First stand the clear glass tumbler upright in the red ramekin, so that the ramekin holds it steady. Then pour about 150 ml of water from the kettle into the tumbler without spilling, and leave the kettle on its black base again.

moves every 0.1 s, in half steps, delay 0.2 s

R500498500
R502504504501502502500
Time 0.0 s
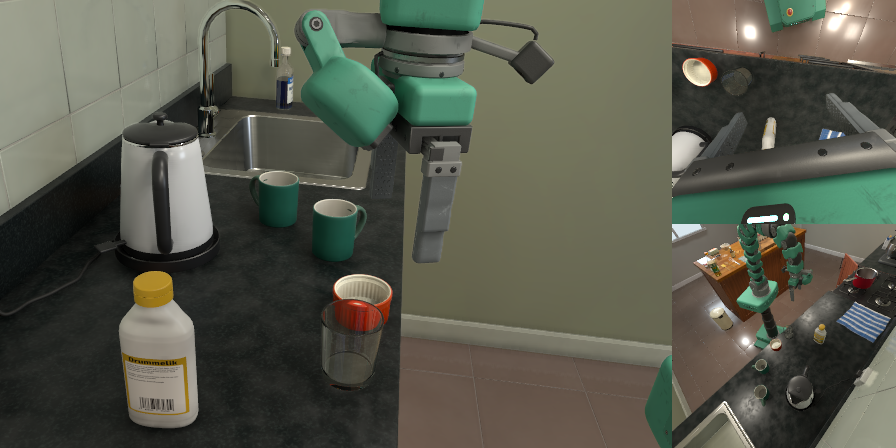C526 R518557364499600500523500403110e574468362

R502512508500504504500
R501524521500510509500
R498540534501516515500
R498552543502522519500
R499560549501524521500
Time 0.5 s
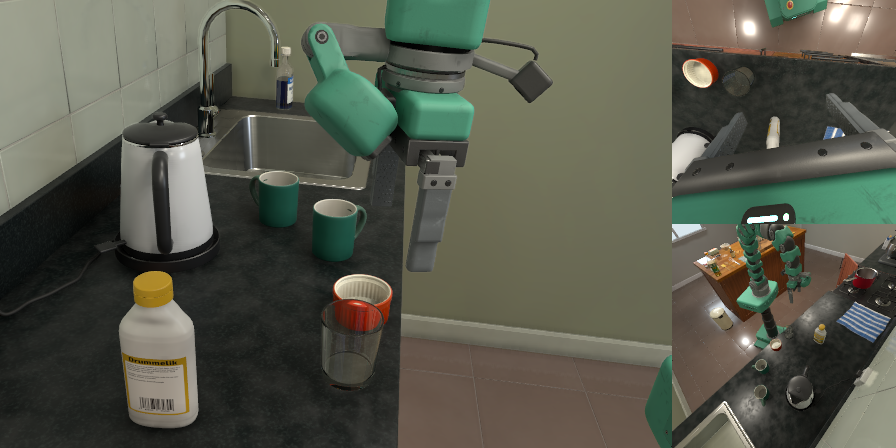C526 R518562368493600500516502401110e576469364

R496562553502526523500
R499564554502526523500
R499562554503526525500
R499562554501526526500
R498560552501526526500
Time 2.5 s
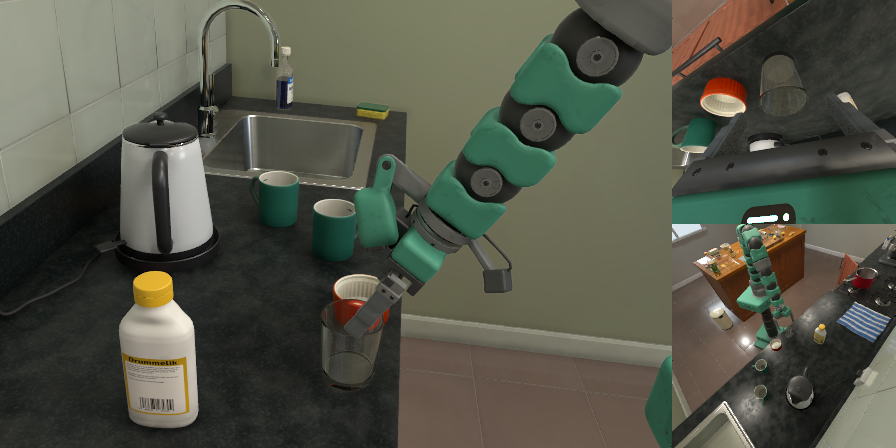C526 R517601399454587518464500407110e573490377

R500500500
R496508502
R487520506
R477538511500502500500
R468552516
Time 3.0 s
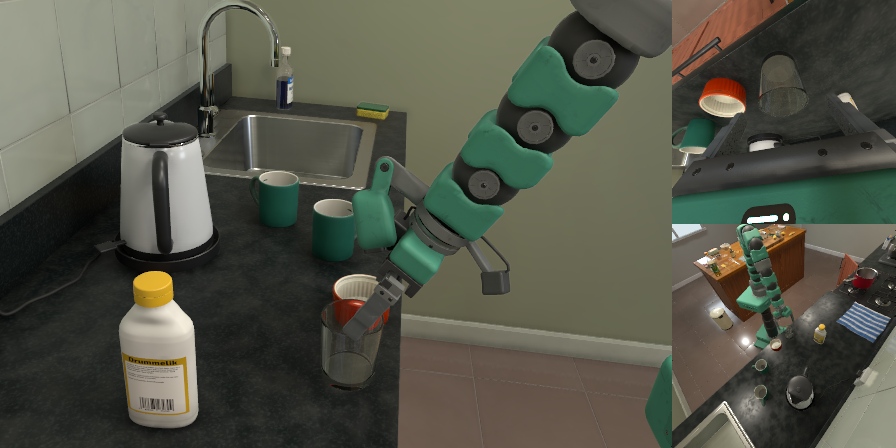C526 R515603399454587518464500407110e571492378

R468556516
R471546514
R480534509
R487524506
R495510503
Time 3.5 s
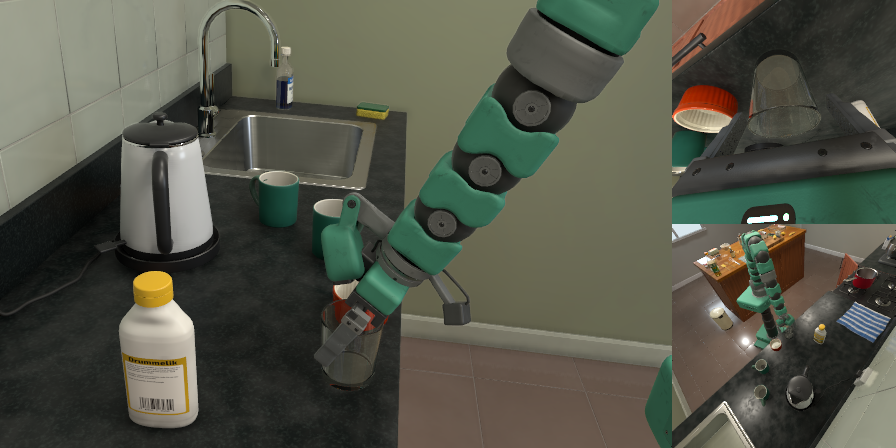C526 R508616403454587518463500407110e559503382

hold
R500498500500500500461
hold
hold
R502498499
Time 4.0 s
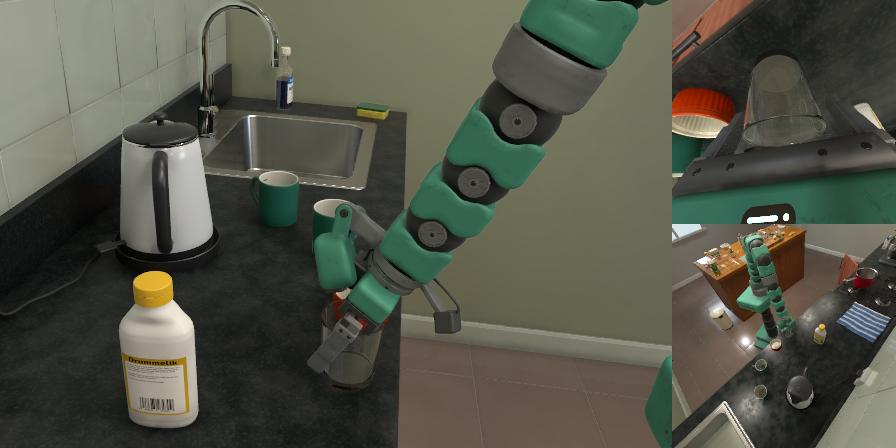C526 R507618403454587518463500407078e558505383

hold
hold
R500498500500500500494
hold
hold
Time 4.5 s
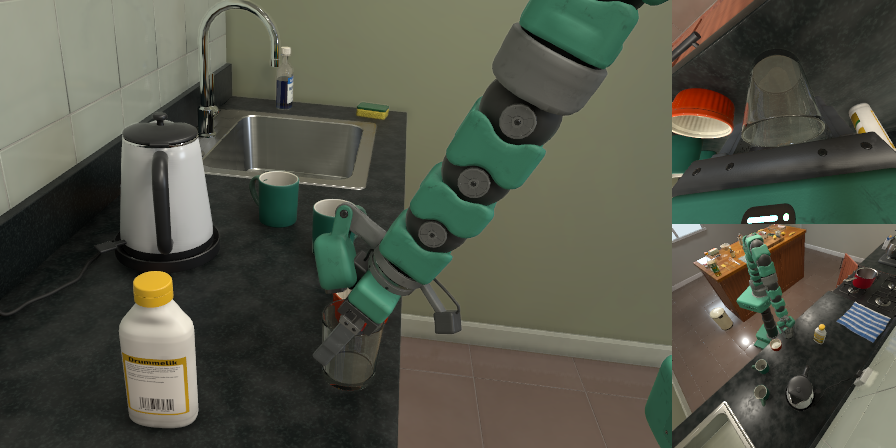C526 R507618403454587518463500407076e558505382

hold
hold
R503494501
R503482501e501484502
R500462500e500466500
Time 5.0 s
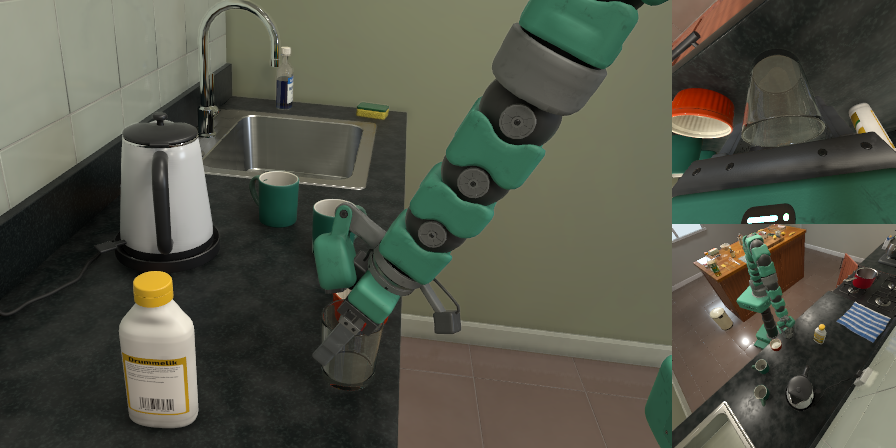C526 R507618403454587518463500407076e558504382

R500446500e504452498
R502444499e505450497
R503448501e504454500
R502454499e502458499
R502458499e500462500
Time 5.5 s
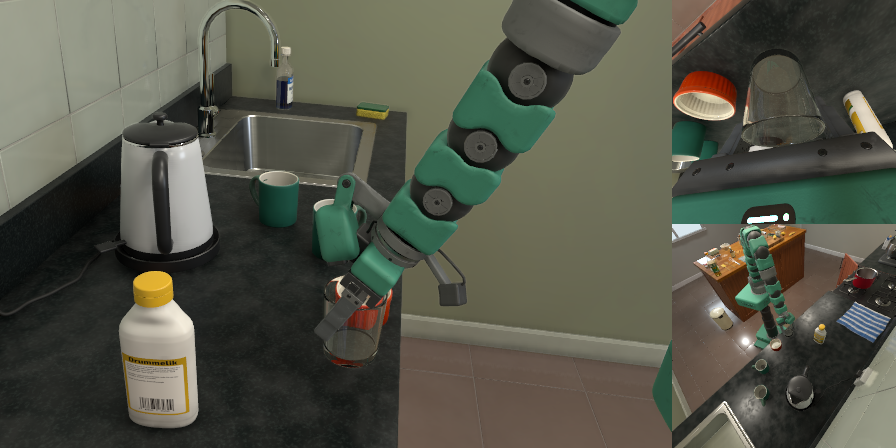C526 R507606403454587518463500407076e559493382

R502466499e495468503
Re493484503
hold
hold
hold
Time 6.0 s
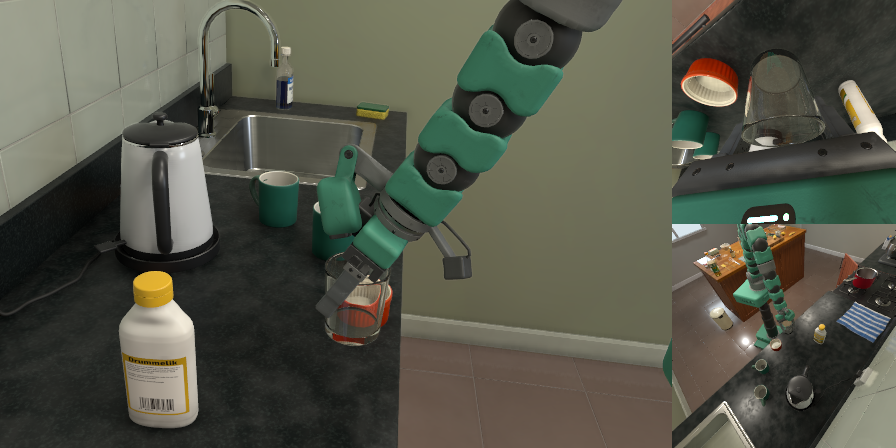C526 R507601403454587518463500407076e558487383

hold
R503496512
R506496526500504500500
R509500551500508500500
R511502570500510500500
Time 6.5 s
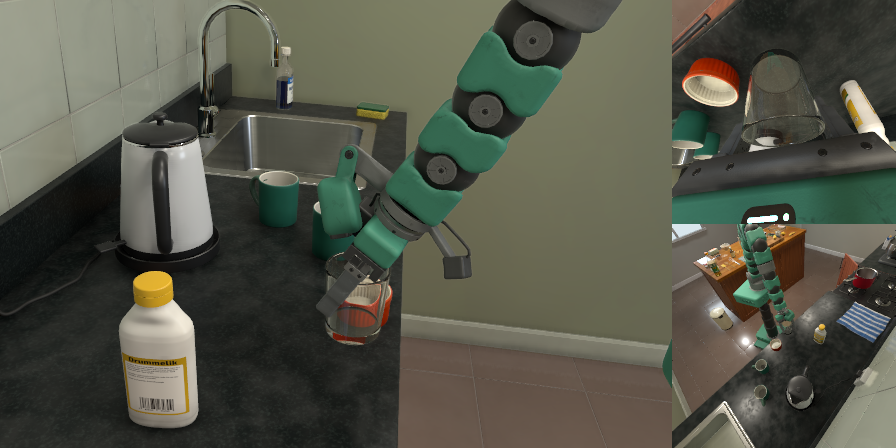C526 R507601406454587519462500407076e558487385

R514502589500512500500
R515500597500512500500
R516500594501512502500
R515500583501512502500
R511498557502508499500
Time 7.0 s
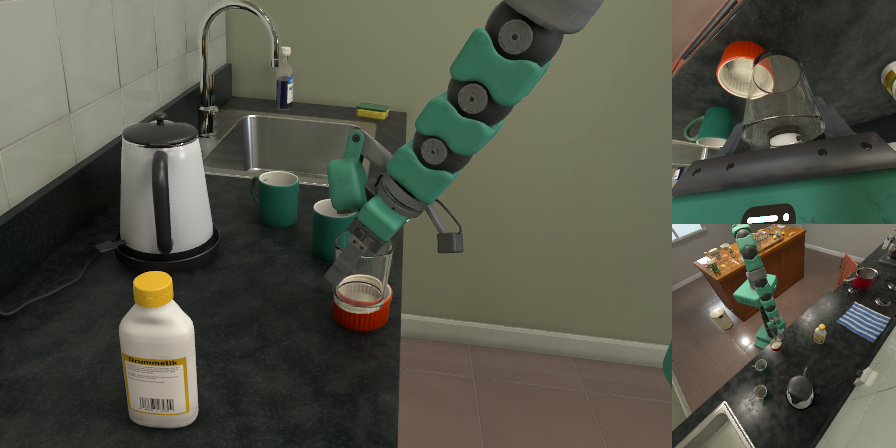C526 R511603428456587522453499412076e562491402

R506498537502504499500
R501496517
hold
hold
hold
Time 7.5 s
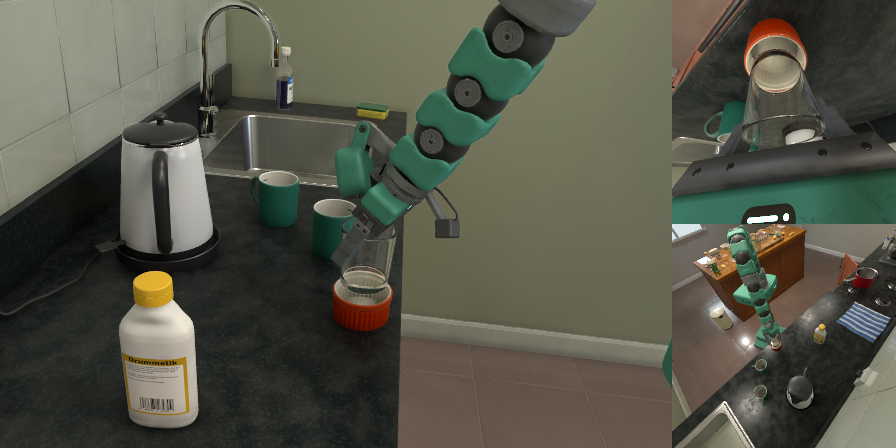C526 R512603437457587525450500413076e564492408

R500504500
R500514500
R500524500
R502528499
R502528499
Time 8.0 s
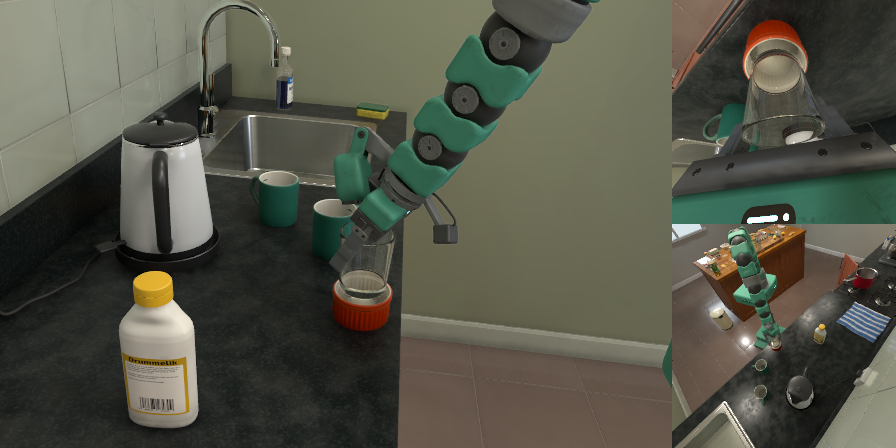C526 R512607437457587525450500413076e562495408

R502528499
R502522499
R502516499
R502512499
R502508499
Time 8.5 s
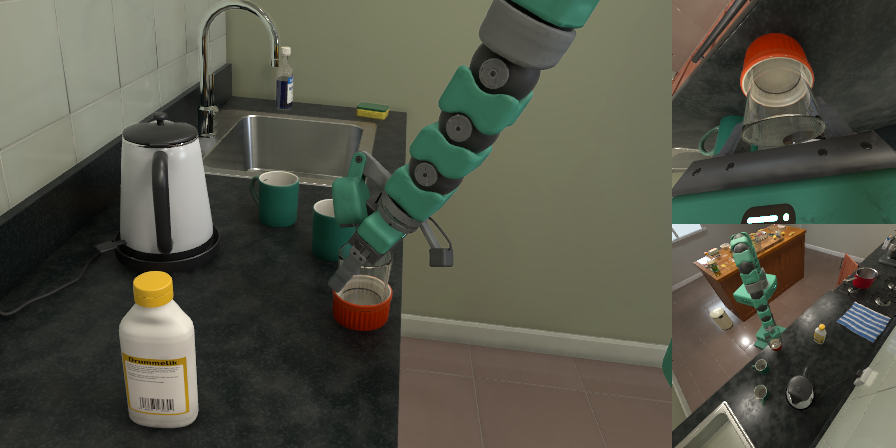C526 R512615437457587525450500413076e559501410

R502502499
hold
hold
R500496500
hold
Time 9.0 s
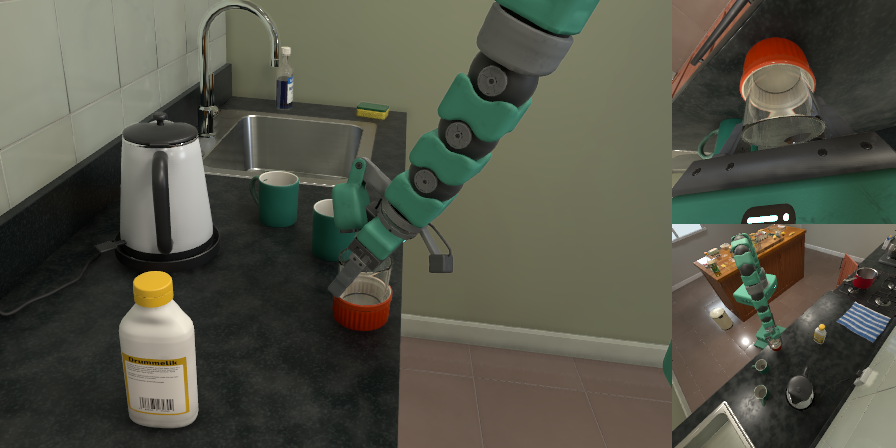C526 R512616437457587525450500413076e559502410

hold
hold
R502498499500500500522
hold
hold
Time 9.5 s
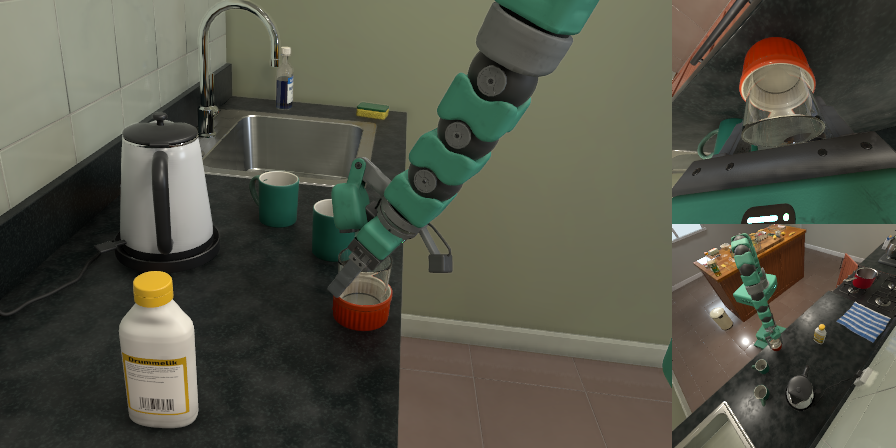C526 R512616437457587525450500413076e559502410

hold
hold
hold
R504490498
R509478496
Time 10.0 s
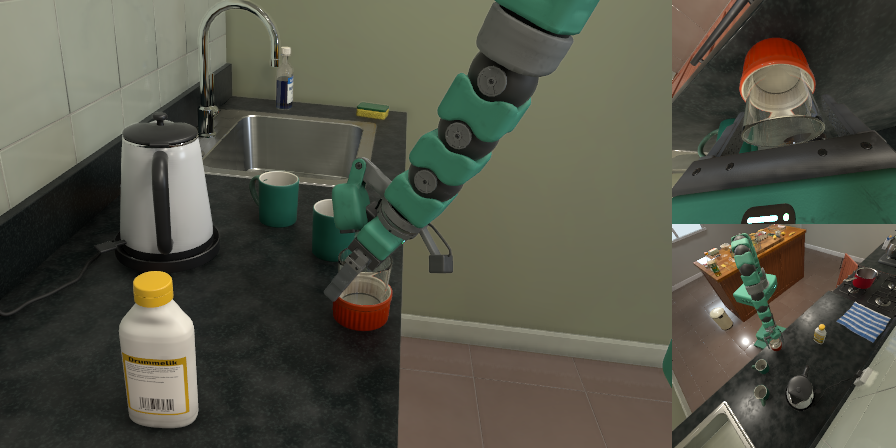C526 R512616437457587525450500413098e559502410

R516452492
R515434489500498500492
R483428497499486503500
R444434509499474507485
R422448522499470507500
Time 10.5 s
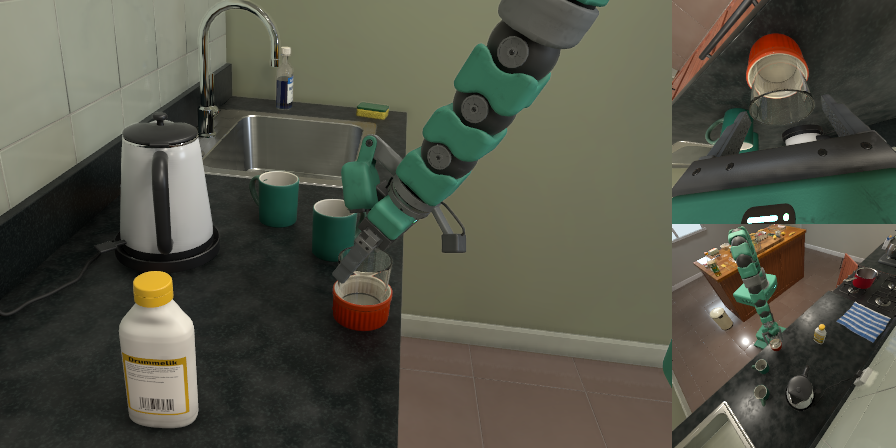C526 R513603435455586523453500412090e565492408

R415456525500468509492
R411462527500468509500e507532552
R413466526500468509492
R414466523500468509500
R421470524500470509500e458534505
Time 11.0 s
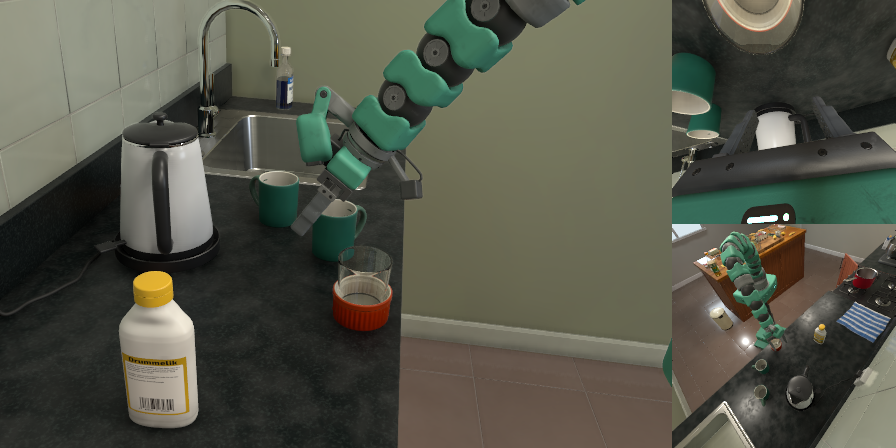C526 R490592441445583508481497402067e569497421

R420468523502470508493
R415466525503470510500e423522497
R415464523501472511493e419528503
R417470522500472509500e421532511
R418476515500472509497e428546517
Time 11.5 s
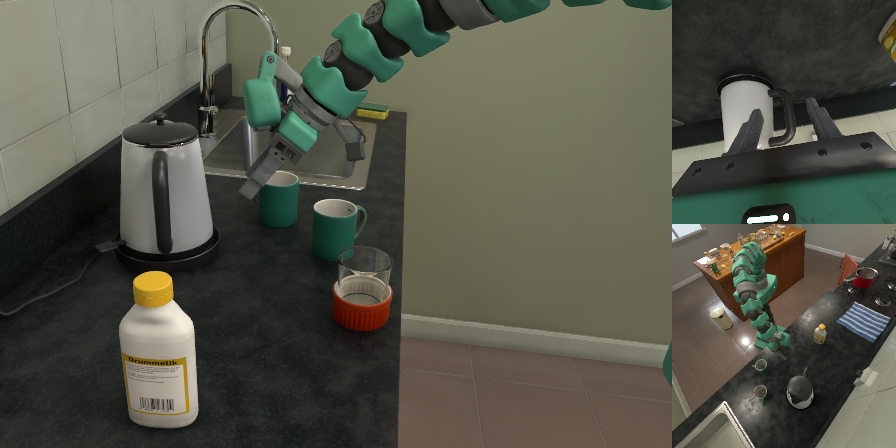C526 R469583448439579492508496400053e553505421

R426498507499478507500e433566512
R434518501501486506500e442570508
R452524492500492504500e463550506
R474520497e482526509
R492512497
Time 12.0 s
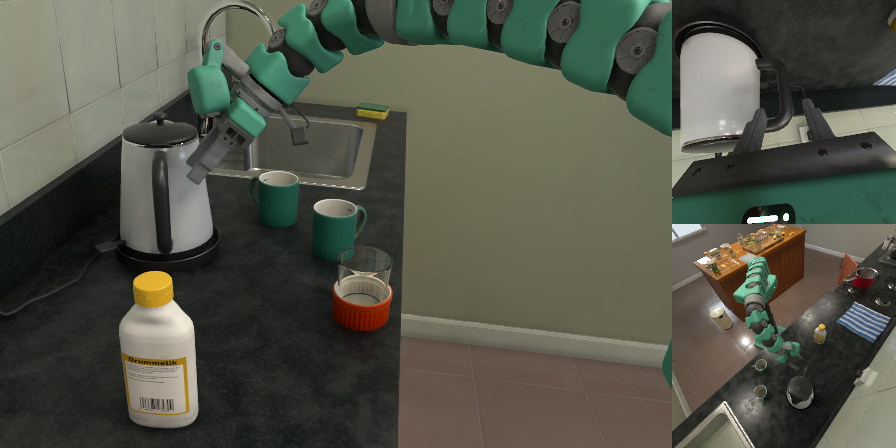C526 R450584450438576482526498403050e536519424

hold
hold
hold
hold
hold
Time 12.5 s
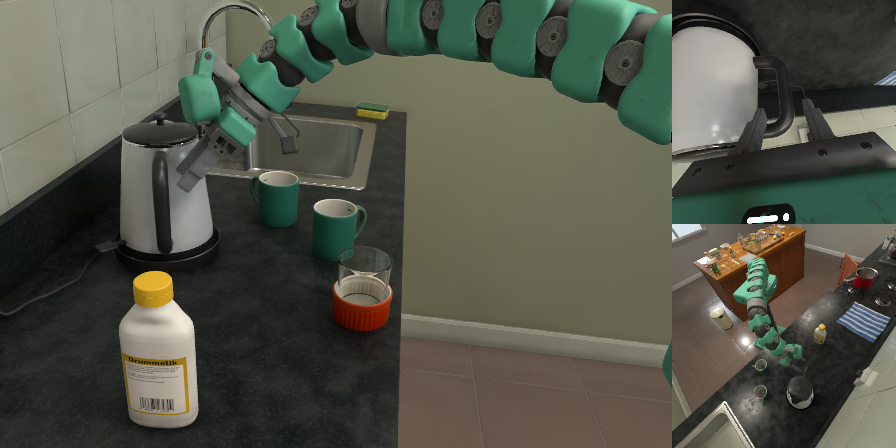C526 R449585449437575481526497403050e535520424

R503498501
R504496503
hold
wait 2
R494506496
R488516493500498500500
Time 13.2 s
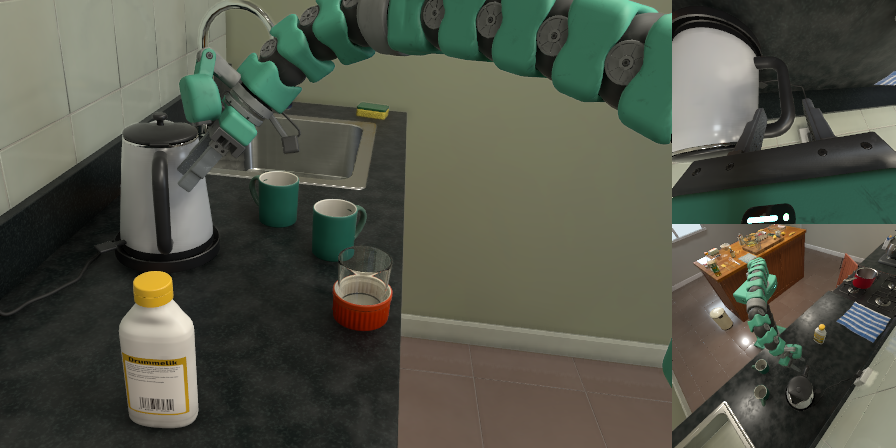C526 R449585450437575481525497403050e536520425

R477530489
R470534488500498500500
R467538487500498500500
R471538490
R477526493
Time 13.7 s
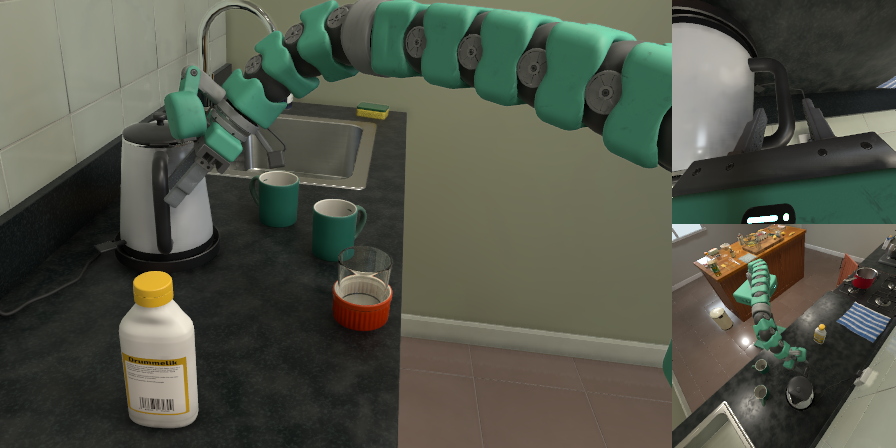C526 R443594447438576480527497404050e530531423

R484522494
R489508496
hold
hold
R503496501501500502460
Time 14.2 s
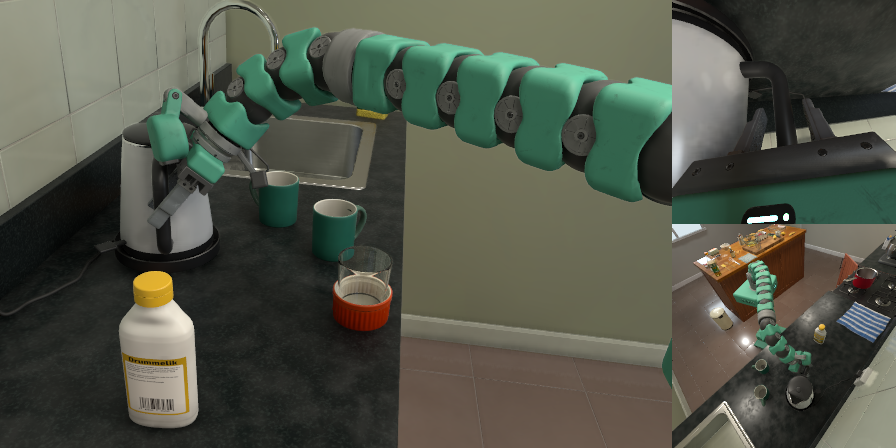C526 R438599445438576480527497404050e527538423

R502496499500500500460
R502496499500500500460
R500498500500500500464
hold
hold
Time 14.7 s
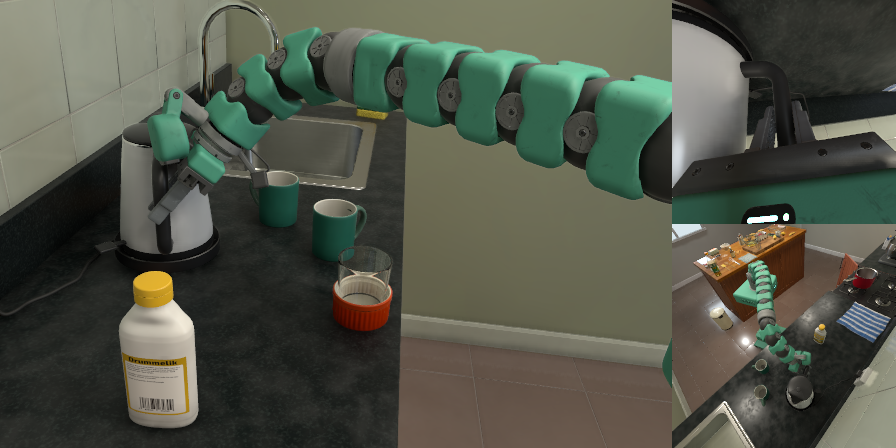C526 R439599445438576480527497404023e527538423

hold
hold
R500488500
R501478502
R501464502
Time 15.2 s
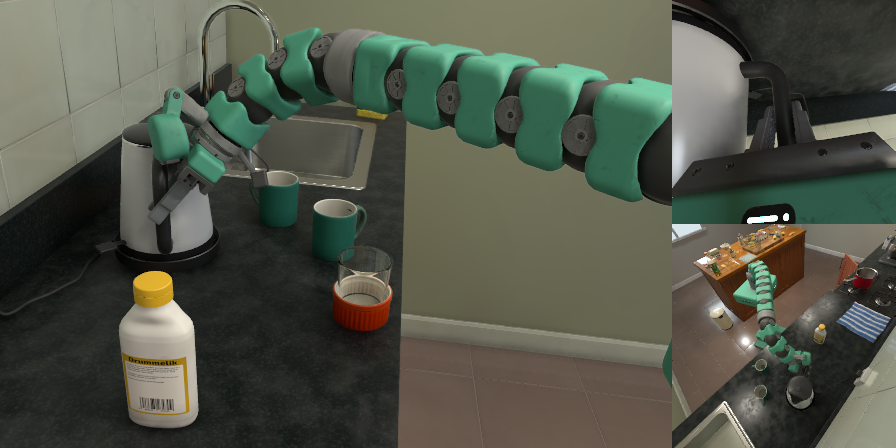C526 R439599445438576479527496404023e527538423

R501456506
R501456506
R500460504
R501468506
R501476506
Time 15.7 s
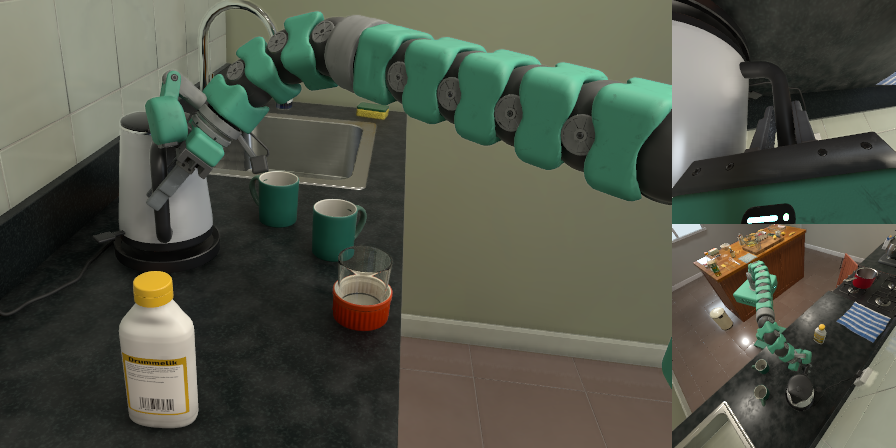C526 R439592445439576477527493404023e528536423

hold
hold
R502488504511500504500
R503488505513500505500
R504484503
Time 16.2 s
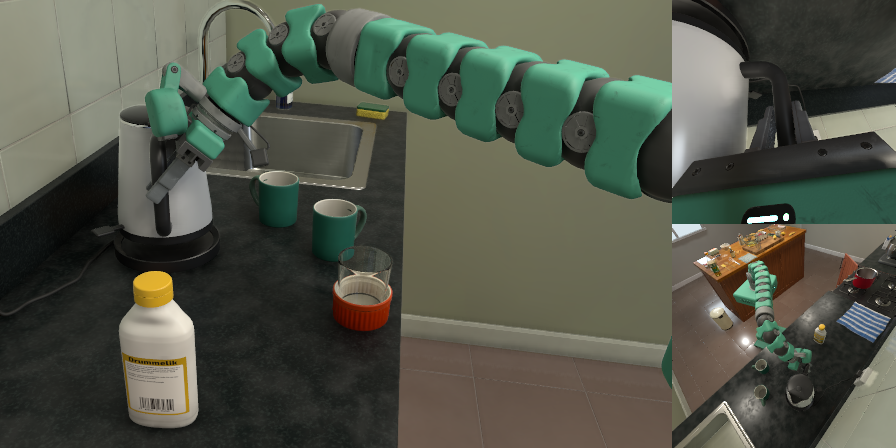C526 R439590445438576478527494404023e528535423

R506480495
R514470487510502502500
R521458479511502504500
R529444468
R539438461508502503500
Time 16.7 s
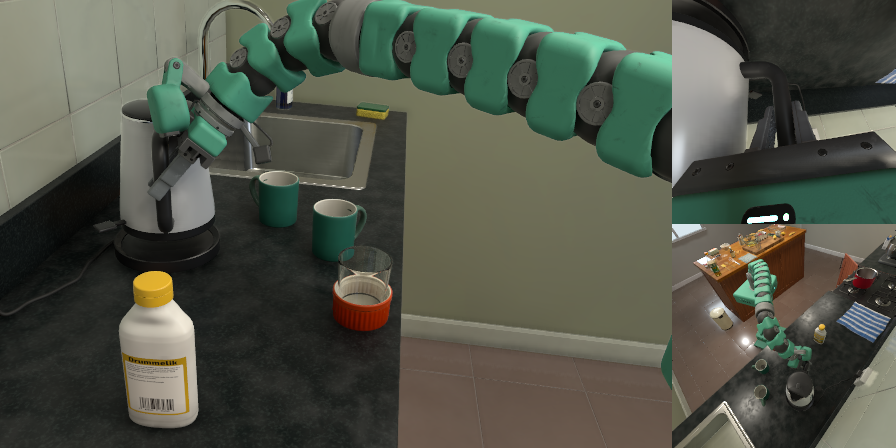C526 R441586442437576481526497403023e530524420

R544434457505502502500
R553438444503502501500
R559444438500502500500
R572452432497504499500
R577458430495504498500
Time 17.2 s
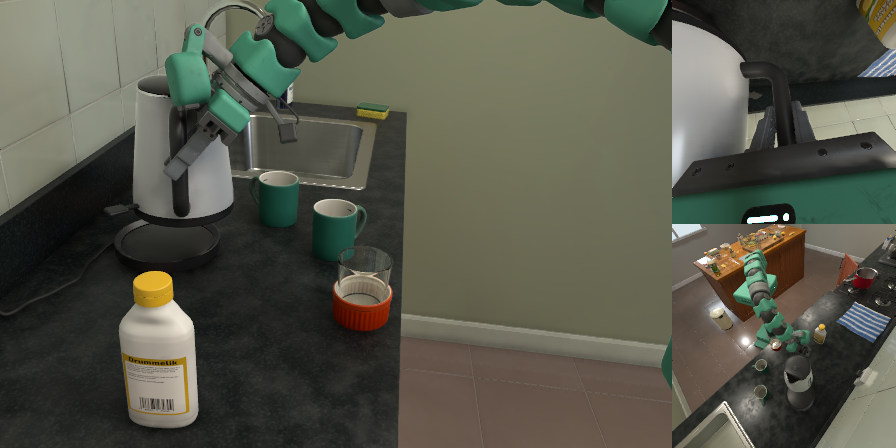C526 R453573429437575480523493403023e542500414

R578462427491504500500
R579464425491502500500
R582468430490504498500
R584472429488504497500
R584476429486504498500
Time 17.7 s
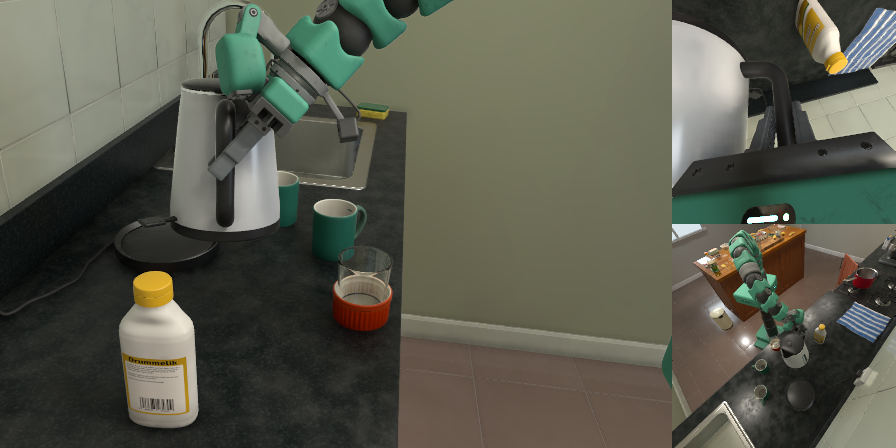C526 R473565408437573473518480404023e562484410

R584480431488502497500
R586478430486502498500
R586480434483504497500
R588484434483504497500
R589488431483504497500
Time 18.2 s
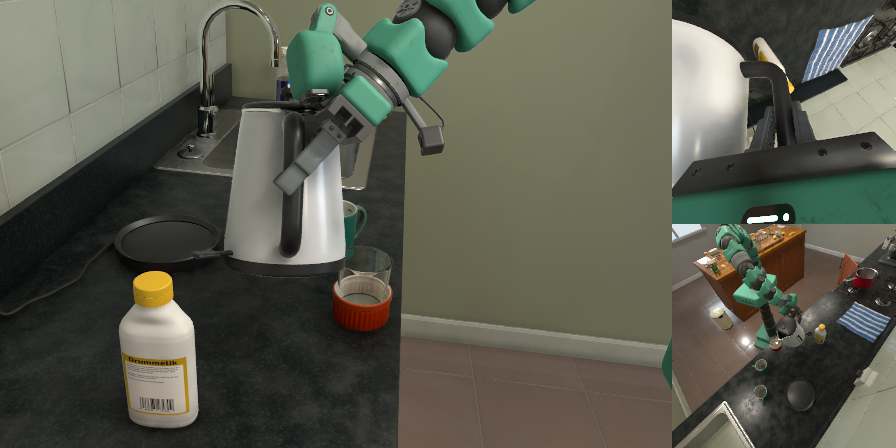C526 R494561388437568462514461409023e583479410

R588486434480504496500
R586488439478502495500
R573494458476502496500
R555500480473502495500
R531506510473500495500
